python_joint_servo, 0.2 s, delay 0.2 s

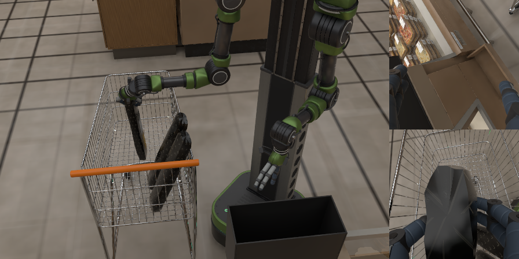R joints 39 0 94 145 53 7, 360 -603 979, -31 -40 -86, -70 71 -8, 42, tips 0 -25 144, 12 34 146, -12 35 146. L joints 0 -20 123 0 -106 0, 407 219 1011, 60 0 -80, -80 0 -60, 126, tips 0 75 145, 12 -74 147, -12 -74 147. Torso joints 813. Camera 1425 713 2346, -56 -47 -68, -63 78 -2
right.servo_j([0.683, 0.003, 1.640, 2.538, 0.922, 0.118])
right.gripper.move(0.042)
right.move_thumb(0.000, -0.025, 0.144)
right.move_index(0.012, 0.034, 0.146)
right.move_middle(-0.012, 0.035, 0.146)
left.servo_j([0.001, -0.350, 2.153, 0.003, -1.857, -0.003])
left.gripper.move(0.126)
left.move_thumb(0.000, 0.075, 0.145)
left.move_index(0.012, -0.074, 0.147)
left.move_middle(-0.012, -0.074, 0.147)
torso.move(0.813)

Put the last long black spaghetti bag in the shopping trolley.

right.servo_j([0.709, 0.221, 1.160, 2.500, 0.779, 0.198])
right.gripper.move(0.027)
right.move_thumb(0.000, -0.003, 0.136)
right.move_index(0.012, 0.011, 0.140)
right.move_middle(-0.012, 0.013, 0.140)
left.servo_j([0.002, -0.352, 2.154, 0.002, -1.855, -0.004])
